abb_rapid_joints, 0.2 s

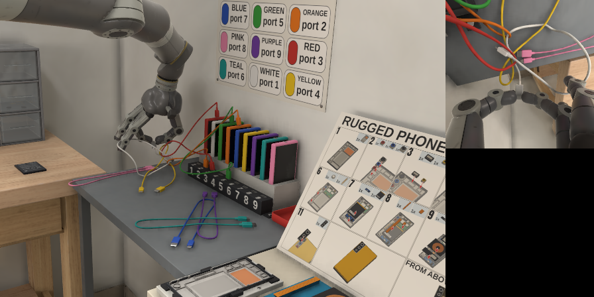R joints 19 93 68 49 139 -74 78, 792 130 65, 2 28 -96, -82 55 14, 7, tips 0 -17 159, 30 95 176, 0 13 161, -30 95 176. Torso joints 918. Base. Camera -263 -810 473, 80 53 -29, 56 -83 4
MoveAbsJ [19.2,93.3,68.0,48.7,138.7,-74.3,77.9], vmax, fine, tool0;
g_MoveTo 7.1;
Set_thumb [0.0,-17.5,158.5];
Set_index [30.3,94.6,176.3];
Set_middle [0.0,12.9,160.8];
Set_ring [-30.3,94.9,176.2];
Set_torso [918.1];
Set_base [0.0,0.0,0.0];

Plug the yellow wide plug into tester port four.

MoveAbsJ [17.3,94.2,69.1,44.8,141.3,-80.8,72.3], vmax, fine, tool0;
g_MoveTo 0.0;
Set_thumb [0.0,-9.5,153.6];
Set_index [30.3,94.9,176.1];
Set_middle [0.0,-0.1,153.8];
Set_ring [-30.3,94.8,175.6];
